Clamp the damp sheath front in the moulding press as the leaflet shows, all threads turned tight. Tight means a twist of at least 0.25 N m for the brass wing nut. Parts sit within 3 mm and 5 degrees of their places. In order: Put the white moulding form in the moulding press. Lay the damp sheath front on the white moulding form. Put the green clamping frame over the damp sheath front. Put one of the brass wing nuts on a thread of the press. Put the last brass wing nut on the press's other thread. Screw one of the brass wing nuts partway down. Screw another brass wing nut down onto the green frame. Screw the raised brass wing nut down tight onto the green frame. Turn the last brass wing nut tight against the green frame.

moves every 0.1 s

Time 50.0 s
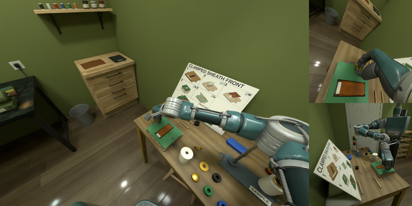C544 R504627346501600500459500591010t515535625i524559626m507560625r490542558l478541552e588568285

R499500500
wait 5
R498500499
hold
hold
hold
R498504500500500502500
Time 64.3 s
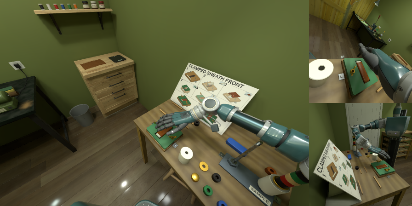C544 R524623324474596492403474498014t559596581i521623615m504627620r483632608l459616591e607571266

Rt472457505i496425510m502416457r506409471l517424487
Rt470459496m502455451r505438448l515438462
Rt479474494i501481496m501489472r503479462l512473463
Rt490488496l504496482
Rt493496496i500499500m500500497r500500494l501499494
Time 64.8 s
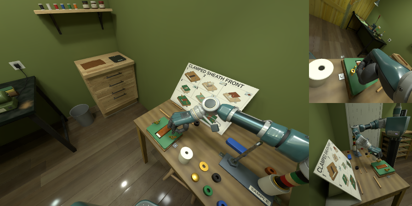C544 R524623324474596492403474498000t526545585i517549625m506544576r490540571l478538565e607571266

R497502496t497499497i500499500l500500495
R494508487
R492513481t499499498
R494515486t499500498
R496514494
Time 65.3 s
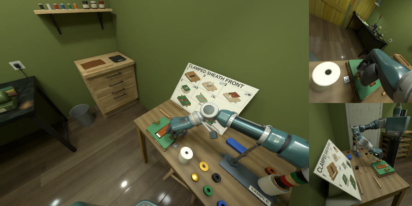C544 R522628318474596492403474498000t522544581i517548624m506544574r490540566l478538560e608573264

R495512500t499500499e497503503
R494509503t499500500
R493503507
R494501510
R499499515
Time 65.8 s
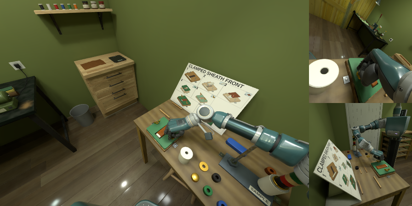C544 R520632321474596492403474498000t521544580i517547624m506544574r490540566l478538560e606575267

R505500517
R510500516
R514501512
R517501505
R517502497
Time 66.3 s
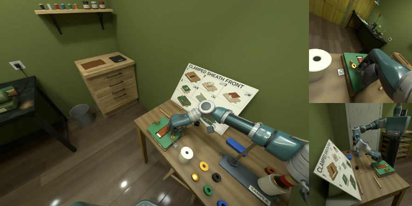C544 R526631328474596493403474498000t521544580i517550625m506544574r490540566l478538560e605576269

R515502489i500497499e509497490
R510502483
R503500480i501496499
R494500479
R499500500500500500500
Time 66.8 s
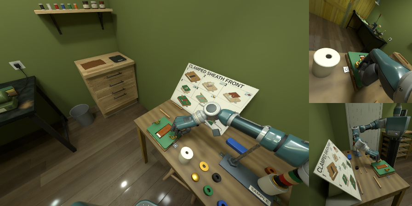C544 R529631324474596493403474498000t521544580i517548625m506544574r490540566l478538560e608575265

hold
hold
hold
hold
R498491500
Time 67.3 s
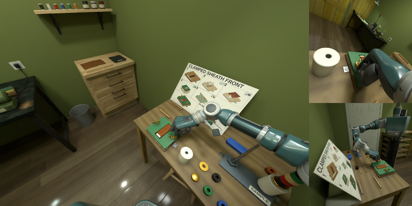C544 R529631324474596493403474498000t521544580i518547624m506544574r490540566l478538560e607575265

R497484502i499500500
R493482500500499500500
R489487497i500501500
R489493496
R492498497
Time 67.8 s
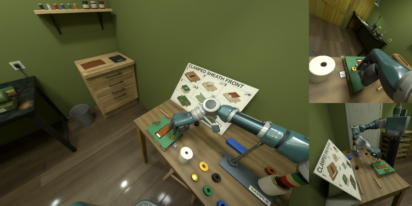C544 R526625324474596492404474497000t521544580i518546624m506544574r490540566l478538560e607572266

R495500498
R497500499i500502501
hold
hold
Ri499502500
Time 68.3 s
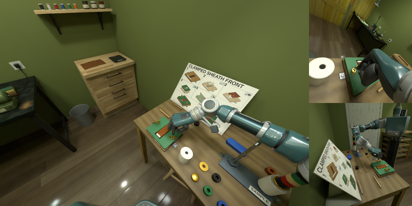C544 R525625323474596492404474497000t521544580i518547624m506544574r490540566l478538560e607572266

hold
hold
Ri500502501
Ri500502501
hold
